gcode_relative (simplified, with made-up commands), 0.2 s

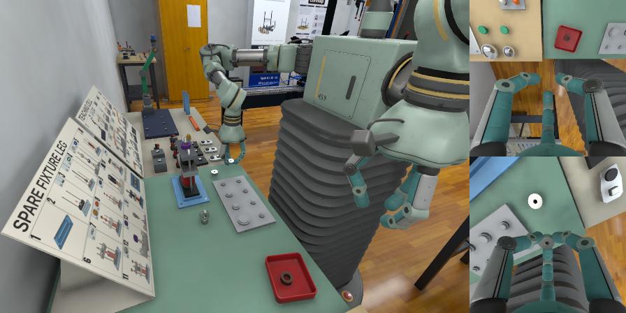R 353 -173 60, 0 0 -100, -87 -49 0, 18, tips 0 -17 146, 14 8 146, -15 9 146. L 339 355 290, -1 0 -100, 49 -87 0, 29, tips 0 23 146, 20 -11 146, -20 -11 146. Base. Camera 630 490 505, -35 -79 -51, -92 38 4

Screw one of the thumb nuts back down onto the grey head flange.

T1 G91 G1 X0.2 Y0.2 Z41.0 A0.1 B-0.1 C0.5 S3.5
T2 G91 G1 X0.0 Y0.0 Z0.0 A0.0 B0.0 C0.0 S29.2
